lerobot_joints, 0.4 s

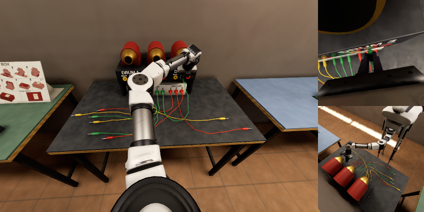R joints -12 103 93 63 -81 -76 -53, 946 -216 974, 46 0 -89, 0 -100 0, 12. Torso joints 582. Base. Head -4 44. Camera 251 -5 1378, 72 -5 -69, -6 -100 0
{"j1.pos": -12.1, "j2.pos": 103.1, "j3.pos": 93.1, "j4.pos": 62.9, "j5.pos": -81.4, "j6.pos": -76.2, "j7.pos": -52.6, "grip.pos": 11, "t1.pos": 582.4, "forward.pos": 0.0, "left.pos": 0.0, "turn_left.pos": 0.0, "pan.pos": -3.6, "tilt.pos": 43.8}

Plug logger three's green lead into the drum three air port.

{"j1.pos": -11.9, "j2.pos": 103.6, "j3.pos": 94.0, "j4.pos": 62.1, "j5.pos": -81.5, "j6.pos": -74.8, "j7.pos": -52.3, "grip.pos": 0, "t1.pos": 581.7, "forward.pos": -0.1, "left.pos": 0.0, "turn_left.pos": 0.0, "pan.pos": -3.6, "tilt.pos": 43.8}
